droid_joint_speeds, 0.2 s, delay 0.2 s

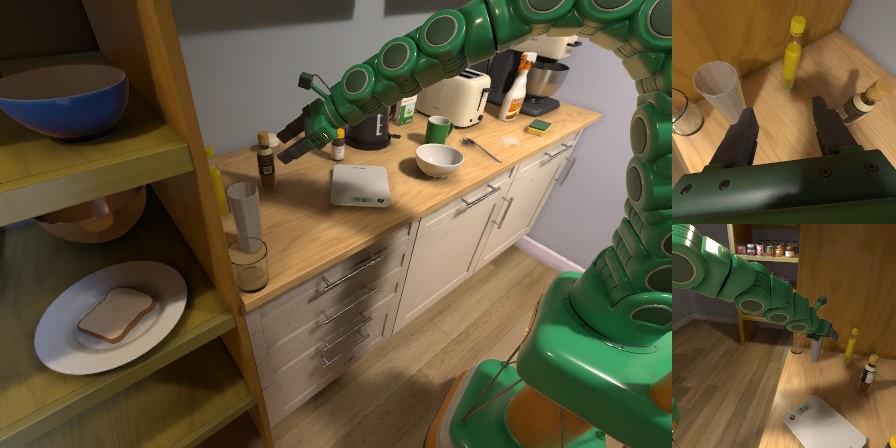R joints -22 7 11 25 22 4 112, 773 252 214, 65 46 -61, 70 -67 23, 60. Camera 262 731 564, 46 -62 -64, -78 -62 3

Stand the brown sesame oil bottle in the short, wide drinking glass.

[0.14, 0.09, -0.11, -0.08, 0.38, -0.05, 0.41, 0.36]
